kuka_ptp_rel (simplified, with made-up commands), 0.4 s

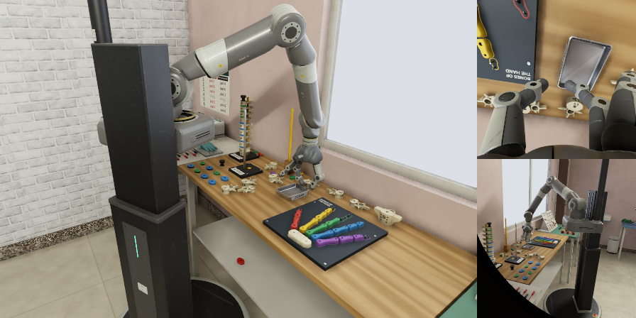R joints 59 58 26 104 -58 34 -82, 475 -327 71, 1 -1 -100, 29 96 -1, 31, tips 0 -28 176, 30 118 163, 0 26 178, -30 124 157. Torso joints 875. Base. Camera -665 -705 644, 78 50 -37, 54 -84 0

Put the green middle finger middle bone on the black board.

PTP_REL {A1 -8.92, A2 2.47, A3 2.36, A4 -4.07, A5 -1.56, A6 0.55, A7 4.88}
GRIP(31.0)
SET_index({index_x 0.0, index_y -0.2, index_z -0.6})
